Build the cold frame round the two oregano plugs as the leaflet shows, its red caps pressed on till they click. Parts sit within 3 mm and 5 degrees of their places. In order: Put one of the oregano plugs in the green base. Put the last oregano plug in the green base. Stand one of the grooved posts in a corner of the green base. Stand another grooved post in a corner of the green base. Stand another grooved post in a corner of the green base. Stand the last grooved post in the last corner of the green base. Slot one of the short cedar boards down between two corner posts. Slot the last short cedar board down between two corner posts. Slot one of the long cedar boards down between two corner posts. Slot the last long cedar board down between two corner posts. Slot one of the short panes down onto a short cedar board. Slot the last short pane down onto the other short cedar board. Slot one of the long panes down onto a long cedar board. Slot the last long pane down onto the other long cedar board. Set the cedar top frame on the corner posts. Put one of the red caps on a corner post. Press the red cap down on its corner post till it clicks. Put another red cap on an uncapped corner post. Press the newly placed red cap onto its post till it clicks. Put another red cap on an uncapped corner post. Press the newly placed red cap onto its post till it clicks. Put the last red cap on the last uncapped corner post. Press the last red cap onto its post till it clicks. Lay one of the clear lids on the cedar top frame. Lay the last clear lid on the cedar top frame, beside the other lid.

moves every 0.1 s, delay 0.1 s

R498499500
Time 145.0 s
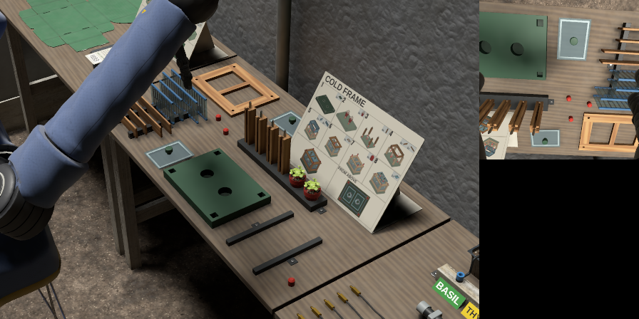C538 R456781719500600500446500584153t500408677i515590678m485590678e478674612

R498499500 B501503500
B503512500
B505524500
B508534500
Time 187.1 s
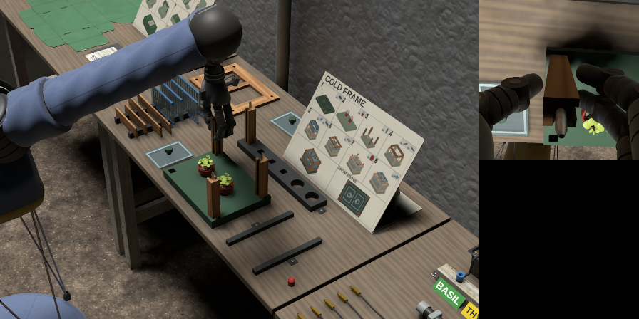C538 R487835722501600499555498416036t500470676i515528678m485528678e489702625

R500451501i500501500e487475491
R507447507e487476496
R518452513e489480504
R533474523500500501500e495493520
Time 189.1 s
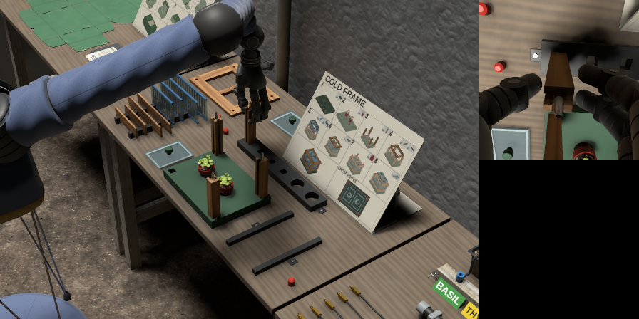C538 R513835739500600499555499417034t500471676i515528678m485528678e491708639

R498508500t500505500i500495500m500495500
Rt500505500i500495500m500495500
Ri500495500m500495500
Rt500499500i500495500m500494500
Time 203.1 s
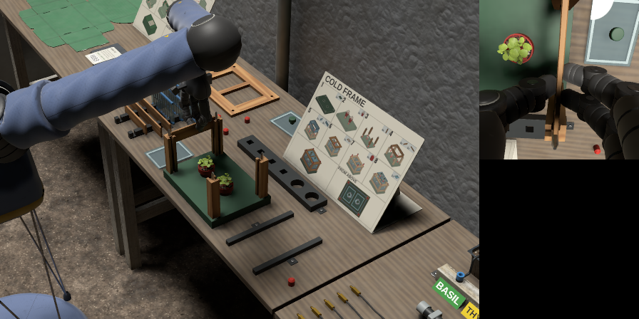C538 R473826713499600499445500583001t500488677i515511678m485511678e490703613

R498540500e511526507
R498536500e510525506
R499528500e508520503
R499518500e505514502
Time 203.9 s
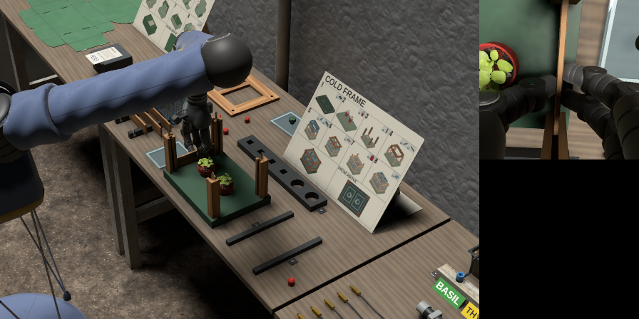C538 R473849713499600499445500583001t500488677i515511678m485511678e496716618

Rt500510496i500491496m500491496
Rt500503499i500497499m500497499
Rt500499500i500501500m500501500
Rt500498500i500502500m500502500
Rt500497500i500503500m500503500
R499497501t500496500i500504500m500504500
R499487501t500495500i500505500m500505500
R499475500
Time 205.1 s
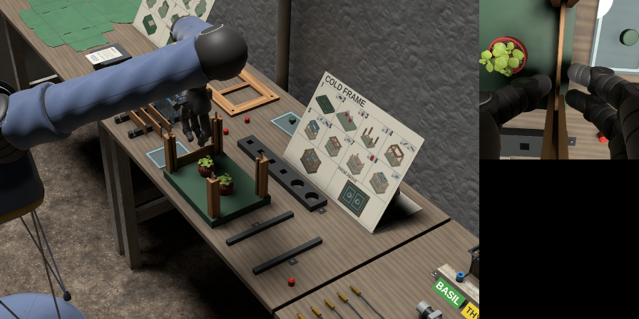C538 R473834713499600500445500583015t500480677i515518678m485518678e492707615

R482466518500493499500e491480512
R467482533501485498500e493485534
R460496540501478496500e494489545
R460503540502473495500e493492548
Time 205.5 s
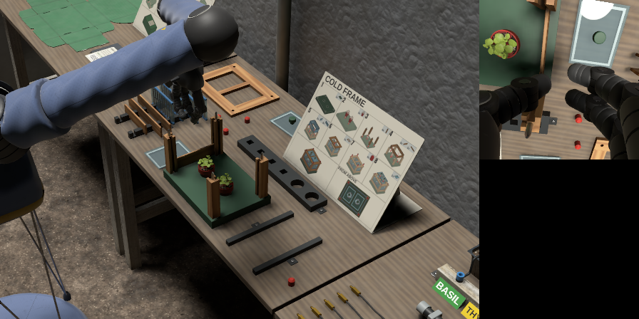C538 R466819721501600501436500577016t500480677i515518678m485518678e488698620

R462507537502470494500e492494546
R464508533502469494500e491496544
R466509532502469494500e489497543
R468509531501470493500
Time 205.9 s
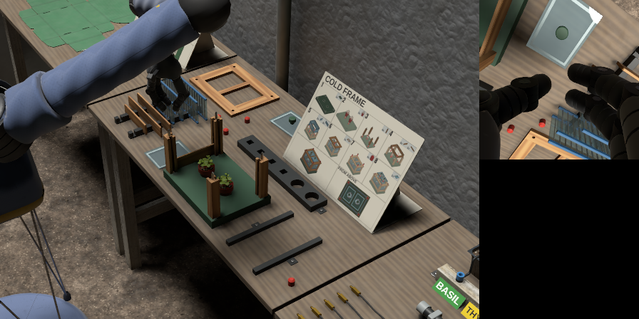C538 R450822737508600505409506542016t500480677i515518678m485518678e483693642

R467510531500471493500
R466510531500470492500e483498547
R466512532499470492500e479498550
R466513533498471492500e475500552
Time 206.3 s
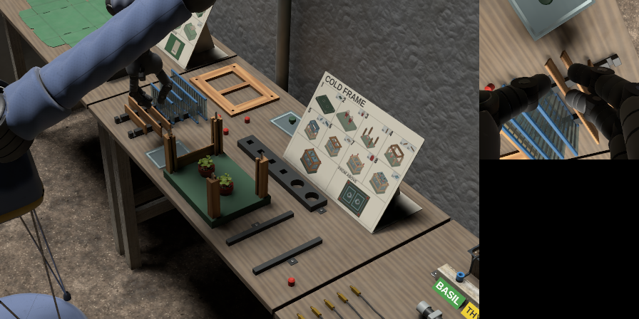C538 R436827751516598510401516497016t500480677i515518678m485518678e475691664

R465516534498473492500e473504553
R466519534498475492500e473507552
R470522529499481494500e477512546
R477523522500489496500
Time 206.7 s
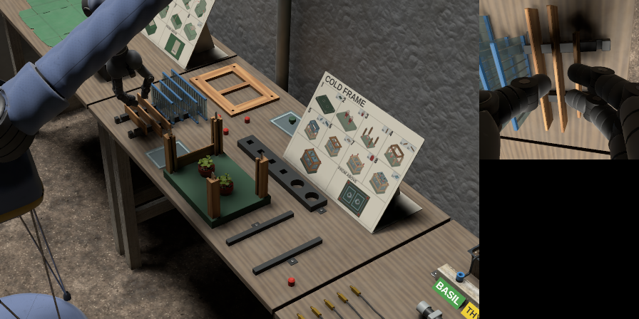C538 R422835766523596514414527457016t500480677i515518678m485518678e463692688

R486520512500495498500
R494516504
R499508500
R499502499
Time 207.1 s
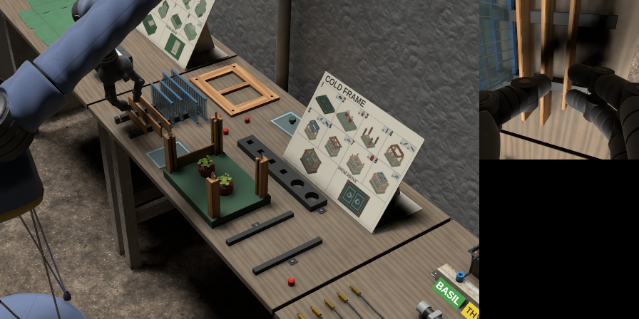C538 R415844773525595516420530448016t500480677i515518678m485518678e457698700

hold
hold
R499511500500499500500
R498522499t500505500i500495500m500495500
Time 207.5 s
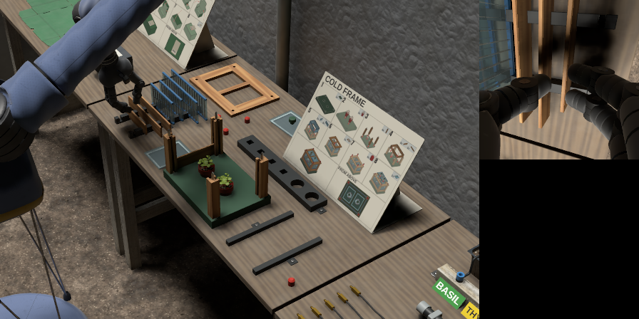C538 R415845772525596516420530448016t500480677i515518678m485518678e458698700

R498524499t500506500
R498519500t500506500i500495500m500495500e501514508
R499510500t500506500i500494500m500494500
Rt500506500i500494500m500494500
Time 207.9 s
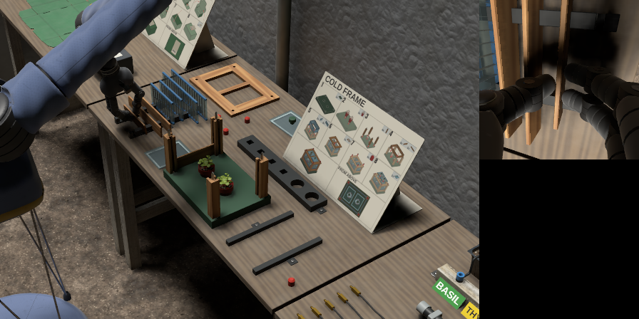C538 R415854772525596516420529447006t500485677i515514678m485514678e459705704

Rt500502499i500499499m500499499
Rt500507496i500496497m500496497
Rt500513494i500492496m500492496
Rt500516492i500489495m500489495
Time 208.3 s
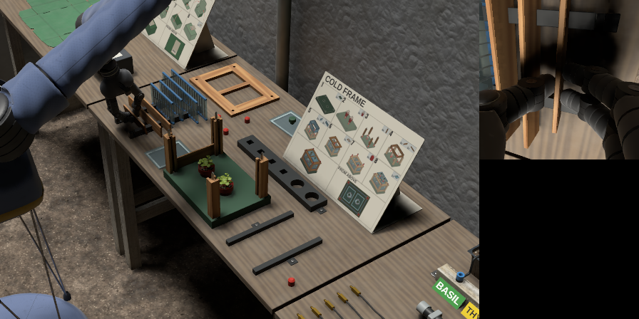C538 R415855772525596516420530447003t500486677i515512678m485512678e459706704

R498497500
R498488500
R499476499500499500500i500489496
R503463494498496500500
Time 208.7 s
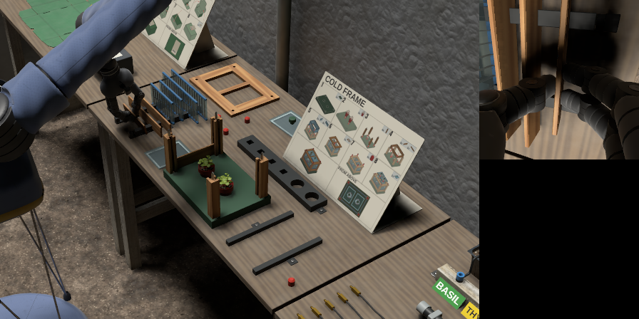C538 R415853772524596516420529447001t500488676i515512678m485511677e459704703

R509456488497492500500e505468468
R517455478496489500500e510466456
R524457468495487500500e516469445
R529463461495485500500e520474438
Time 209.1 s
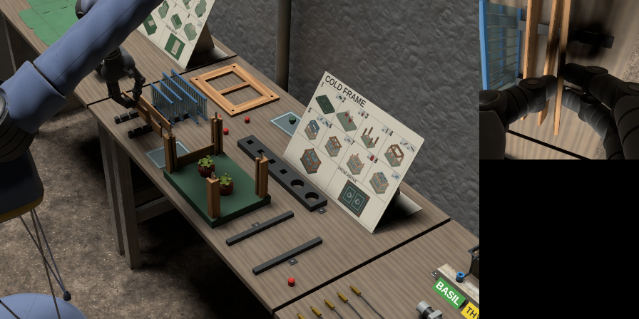C538 R419836766523596515427527438001t500489676i515512678m485512678e461691689

R532468457494483501500e520479435
R534473454493482501500e521485433
R534477454494482500500e518490433
R535480454494482500500e515493432
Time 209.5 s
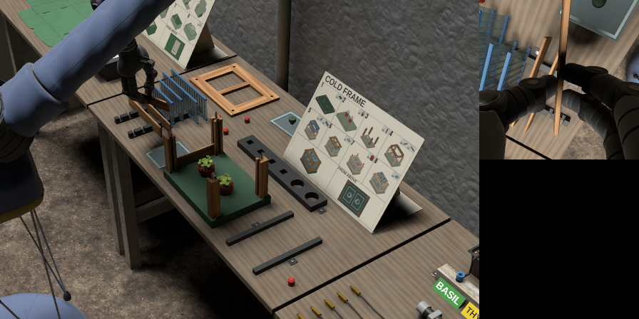C538 R433822748519597513445521419001t500489676i515512678m485512678e469681661

R535482453494481501500e513496432
R535483452494480501500e511498431
R535484453494480501500e507501433
R536485452494480501500e504503434
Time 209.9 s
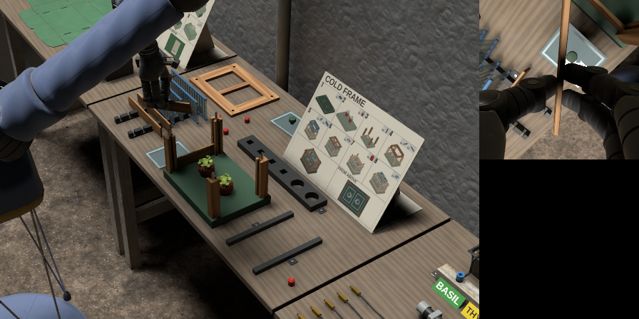C538 R449814726514598510471514405001t500489676i515512678m485512678e475678630

R536484452494479501500t500513495i500488495m500489496e500504436
R535484452495479502500e497506439
R535485453495480502500e495507442
R537485452495481501500e494508445
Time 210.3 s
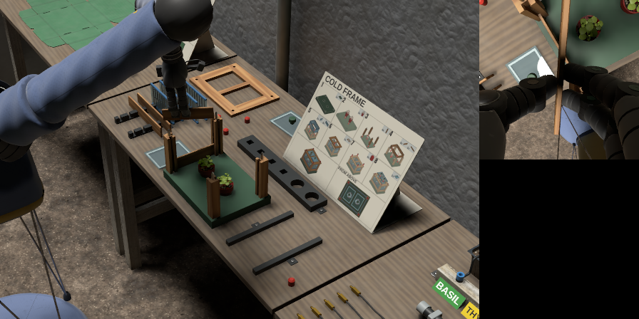C538 R465807705509599507502507400001t500489676i515512678m485512678e475679600

R536486452496481501500e492509449
R536488452496482502500e492510452
R537490451496483501500e491511457
R537495451496484501500e492513461
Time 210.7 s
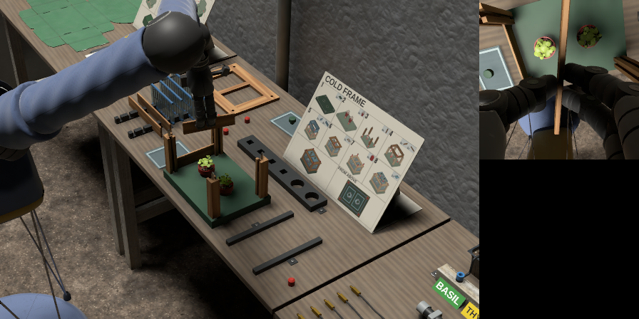C538 R482802683504600504530503405001t500489676i515512678m485512678e471683576

R536500453497486501500
R530510461497488501500e504528471
R522518471497491500500e509530480
R512520484498495500500
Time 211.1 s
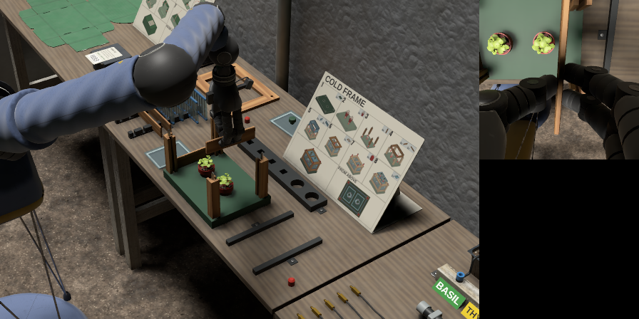C538 R497803663500600502550502414001t500489676i515512678m485512678e469692559

R503516495498498499500
R499507500499499499500
hold
hold
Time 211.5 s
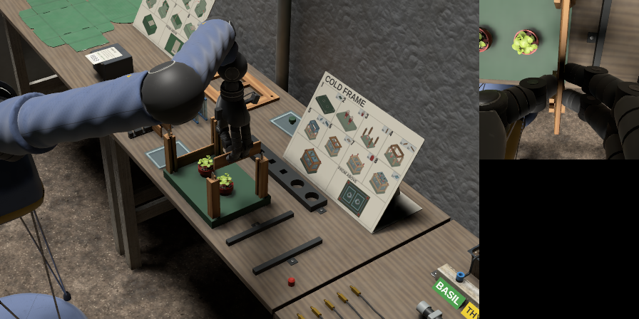C538 R500810659500600500555500416001t500489676i515512678m485512678e472698557

R499499500
hold
hold
R499498502
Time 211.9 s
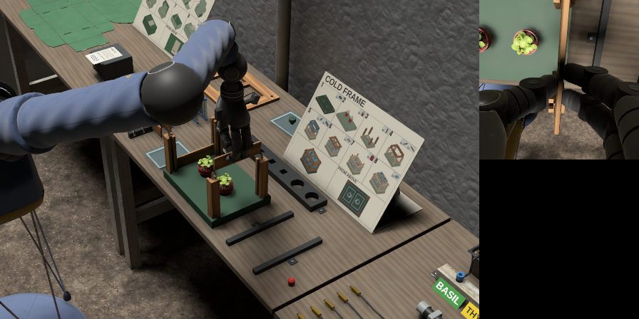C538 R500810659500600500555500416001t500489676i515512678m485512678e472698557

hold
hold
hold
R498506500499500498500
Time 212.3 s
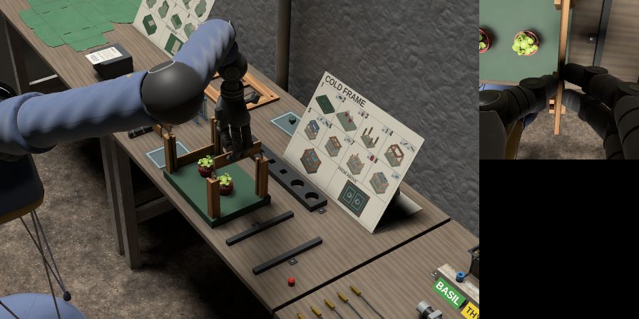C538 R500810659500600500555500416001t500489676i515512678m485512678e472698558

R498512499
R498514500499500499500
R498513500500500499500
R497513500
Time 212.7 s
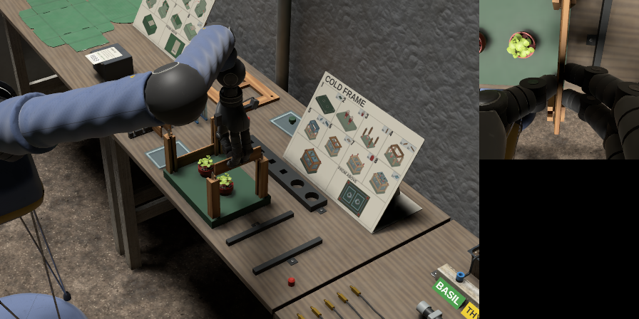C538 R500815659502600499555498416001t500489676i515512678m485512678e473699559

R498513500
R499520500e510521499
R499530500e514529500
R499537500
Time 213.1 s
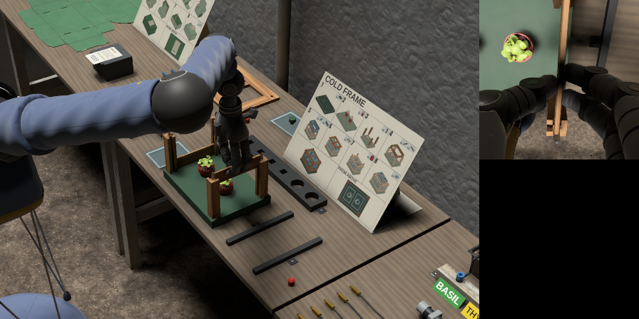C538 R500824659502600499555498416001t500489676i515512678m485512678e476704559

R498540500
R498540500e513532500
R498536500e512534499
R499528500e508525499
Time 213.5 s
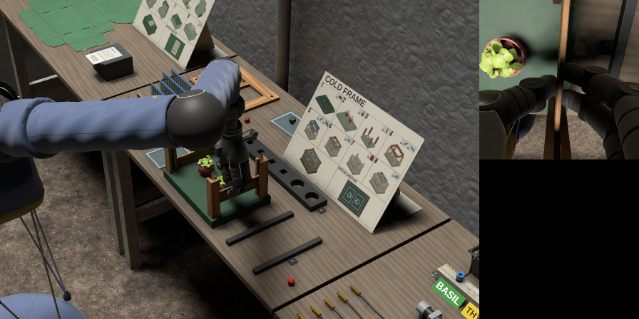C538 R500842659502600499555498416001t500489676i515512678m485512678e482716561

R499517500e505519498
R498507500e503514497
Re501508497
hold
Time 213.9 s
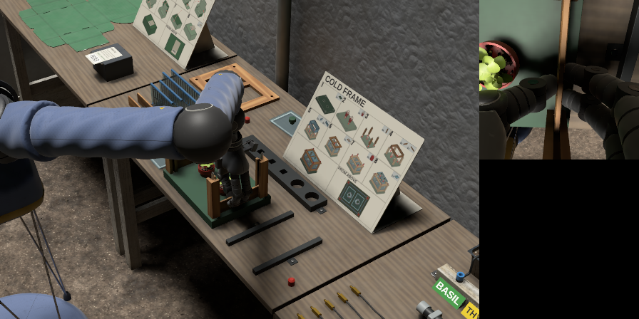C538 R500849659502600499555498416001t500489676i515512678m485512678e485724560

hold
Rt500506497i500493497m500494497
R499498501t500499500i500499500m500499500
Rt500498500i500502500m500502500
Rt500498500i500503500m500503500
Rt500497500i500504500m500504500
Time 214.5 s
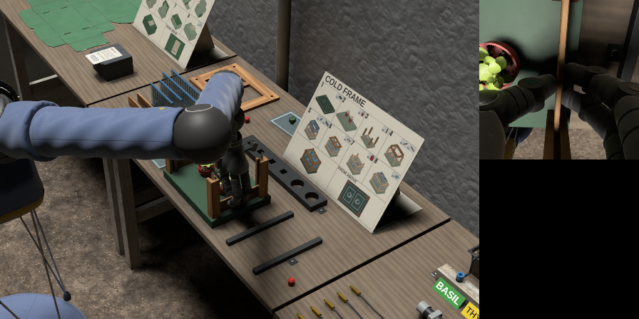C538 R500849659502600499555498416004t500487677i515513678m485513678e485724560

R498496500t500494500i500505500m500505500
R498487500i500503500m500503500
R499475500m500502500
R499463500
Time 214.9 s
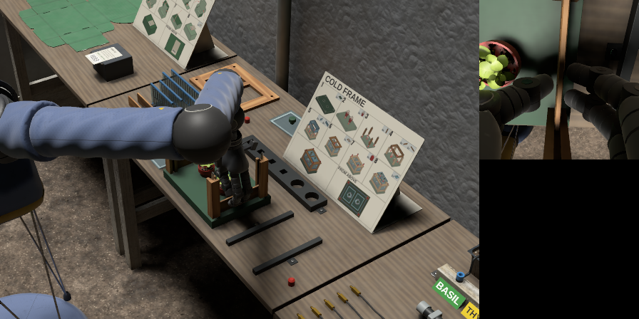C538 R500847659502600499555498416014t500482677i515517678m485517678e484723560

R499454501e490481494
R498450502500502500500
R496449506500504499500
R487454519500509499500
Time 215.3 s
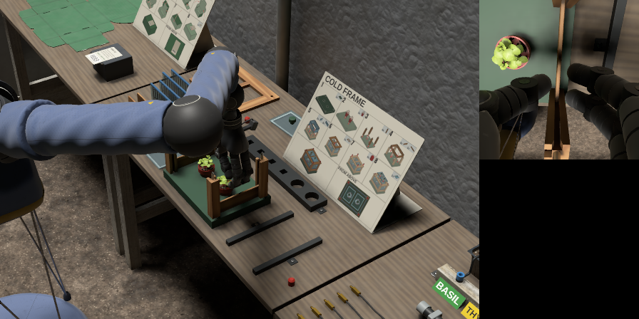C538 R500829659503600500554498416015t500480677i515518678m485518678e480716556

R478461534501513499500e501475524
R470475545502515498500e505476535
R466487550502516498500e509481541
R465497551503518498500e511487545
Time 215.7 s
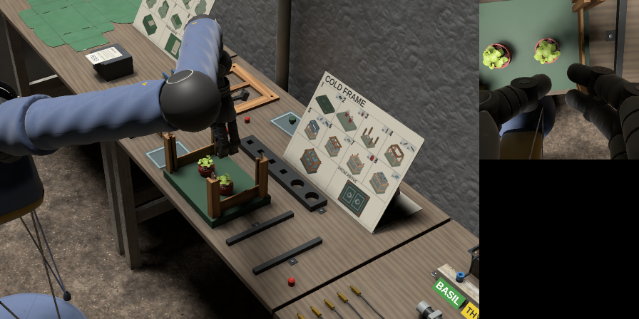C538 R492813672505600501538499408015t500480677i515518678m485518678e480705566

R465503551504519498500e511490547
R465507551505520498500e511494549
R464509551505521498500e511496553
R465511551505521498500e510498555
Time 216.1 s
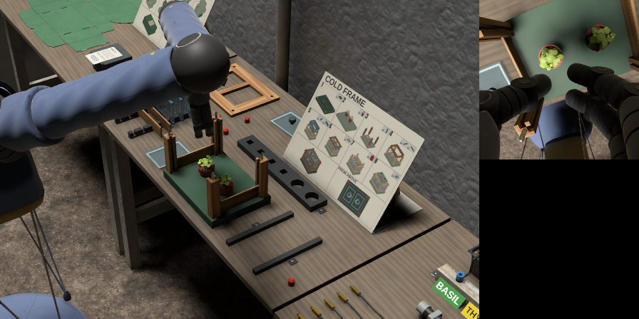C538 R477813694510599503511502401015t500480677i515518678m485518678e484698589

R465512551506521499500e507500557
R465513550506522499500e505502558
R465513550507522499500e502504560
R465513550507521499500e499505562
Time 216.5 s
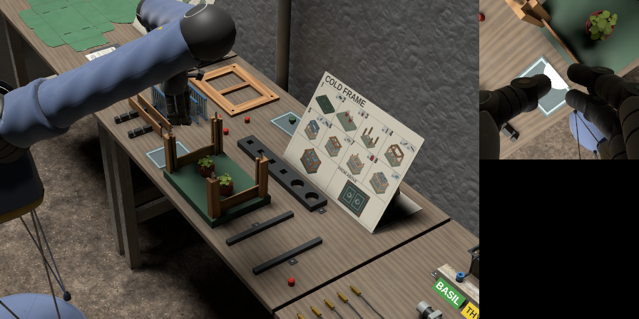C538 R462819717514599507478510403015t500480677i515518678m485518678e487696617

R465512550507520499500e496506563
R465513550507520499500e494509563
R465514550507520499500e491511564
R466515549507519500500e488513562
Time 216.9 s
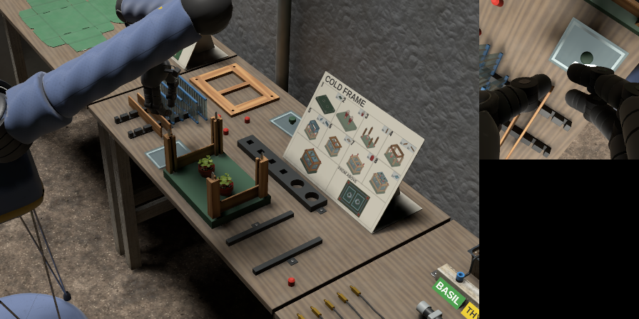C538 R447825739519598511449519416015t500480677i515518678m485518678e484697647

R466516549507518500500e485514560
R467518548506516500500e483517559
R469520546506514500500e482520556
R474522538505511499500
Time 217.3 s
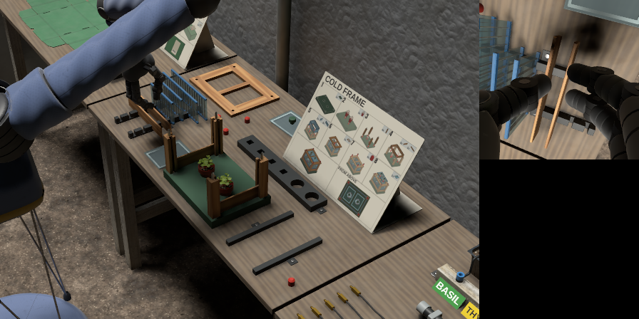C538 R433832760522597514428525435015t500480677i515518678m485518678e476702675

R480523528504509500500
R488520516503505500500
R495515505502502500500
R499508500
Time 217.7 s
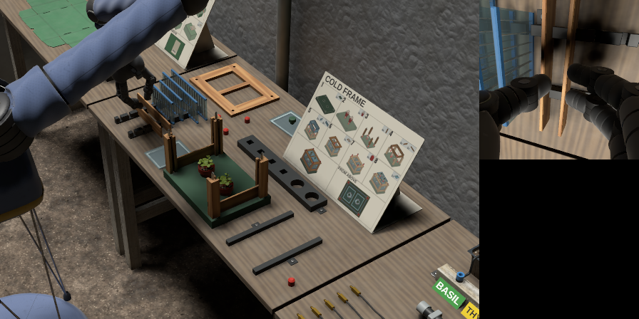C538 R424842773524596515420529447015t500480677i515518678m485518678e471711692

hold
hold
hold
hold
R499511500500500499500
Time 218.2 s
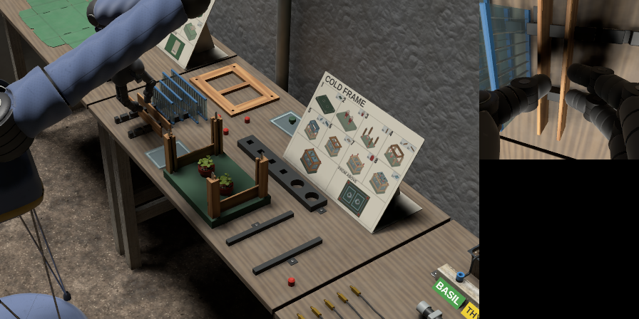C538 R424845774524596516420529447015t500480677i515518678m485518678e471712693

R499522500t500505500i500495500m500495500
R499524500e500517509
R499519500t500505500i500494500m500494500
R498510500t500505500i500494500m500494500
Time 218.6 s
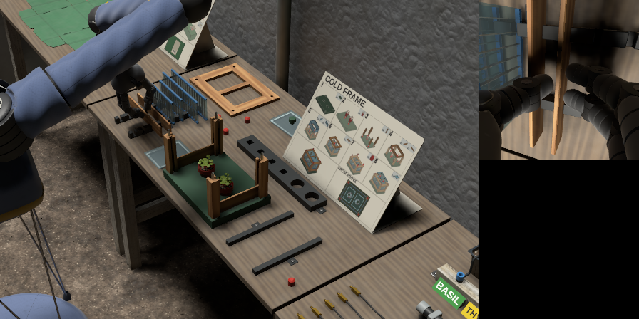C538 R424852774525595516420530447009t500484677i515515678m485515678e471717696

Rt500505500i500494500m500494500
Rt500501499i500499499m500497499
Rt500506497i500495498m500496498
Rt500512494i500491495m500492495
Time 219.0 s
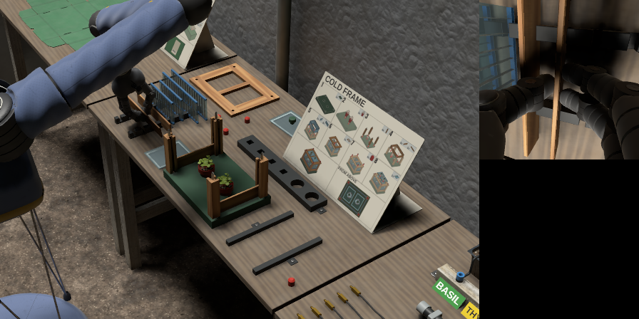C538 R424855773525595516420530447004t500485678i515511679m485511679e471719697

Rt500516493i500488495m500489495
R499497500
R499487500
R500475498
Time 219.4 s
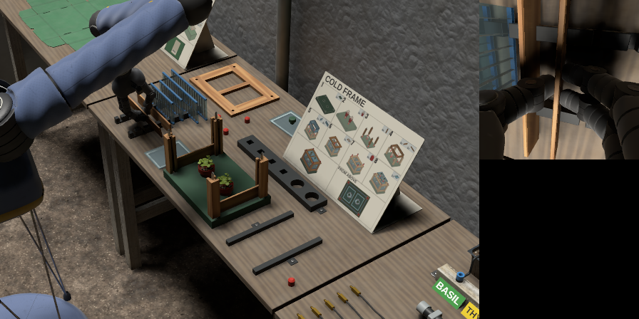C538 R424855773525596516420530447001t500487676i515511678m485510678e471719696

R506467486499500501500
R512464472498500502500e513475462
R518463460498500503500e518474449
R521464453497500503500
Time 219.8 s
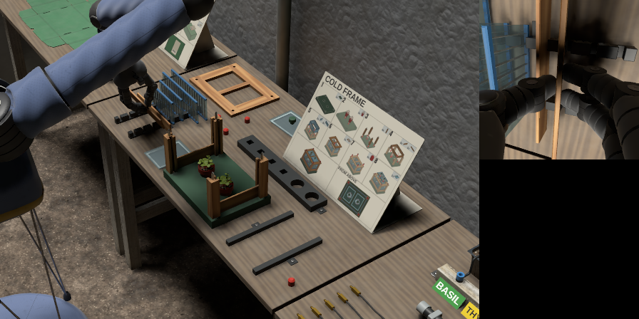C538 R427842767524596515420528447001t500488676i515511678m485511678e474710686

R523467450497500504500
R524470449497500504500e519485431
R524471448496500504500
R523471447496500504500
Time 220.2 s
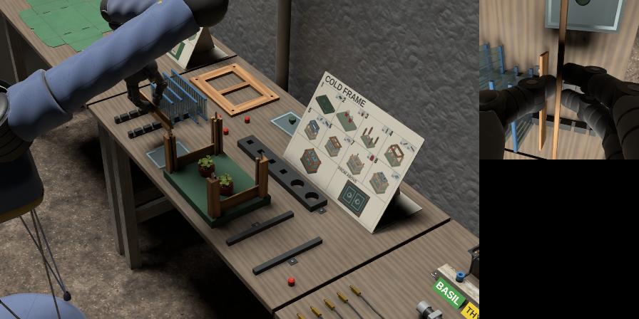C538 R438828746518597513419522446001t500488676i515511678m485511678e483701658

R523472447496500504500e509492427
R524473447496500505500e504493427
R524473448496500505500e502496427
R524473447496500505500e499500428
